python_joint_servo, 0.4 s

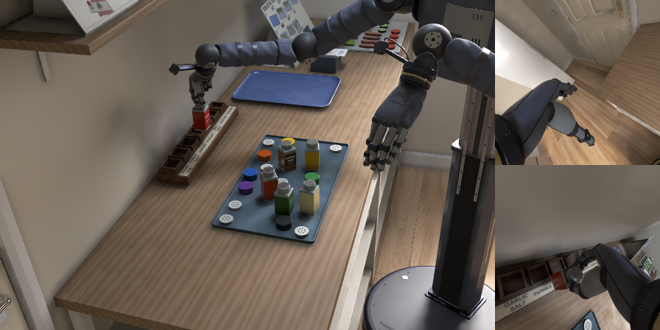R joints 19 50 10 63 5 -94 82, 403 -731 1047, 0 1 -100, -38 -92 -1, 28, tips 15 26 124, 23 69 125, 6 69 125, -10 42 56, -22 42 51. L joints 76 29 -63 107 48 -98 64, 565 84 1265, 0 0 -100, -100 0 0, 96, tips 15 12 123, 21 -106 124, 4 -106 125, -13 -107 122, -28 -104 102. Torso joints 907. Base. Camera 1422 618 1882, -56 -63 -54, -71 70 -7
right.servo_j([0.339, 0.874, 0.176, 1.107, 0.083, -1.641, 1.426])
right.gripper.move(0.028)
right.move_thumb(0.015, 0.026, 0.124)
right.move_index(0.023, 0.069, 0.125)
right.move_middle(0.006, 0.069, 0.125)
right.move_ring(-0.010, 0.042, 0.056)
right.move_little(-0.022, 0.042, 0.051)
left.servo_j([1.328, 0.508, -1.104, 1.867, 0.834, -1.719, 1.116])
left.gripper.move(0.096)
left.move_thumb(0.015, 0.012, 0.123)
left.move_index(0.021, -0.106, 0.124)
left.move_middle(0.004, -0.106, 0.125)
left.move_ring(-0.013, -0.107, 0.122)
left.move_little(-0.028, -0.104, 0.102)
torso.move(0.907)
base.move(0.000, 0.000, 0.000)

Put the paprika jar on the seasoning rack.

right.servo_j([0.667, 0.816, 0.006, 0.698, -0.029, -1.438, 1.414])
right.gripper.move(0.013)
right.move_thumb(0.016, 0.040, 0.121)
right.move_index(0.022, 0.062, 0.123)
right.move_middle(0.006, 0.062, 0.123)
right.move_ring(-0.011, 0.042, 0.057)
right.move_little(-0.021, 0.042, 0.050)
left.servo_j([1.328, 0.509, -1.103, 1.869, 0.836, -1.720, 1.117])
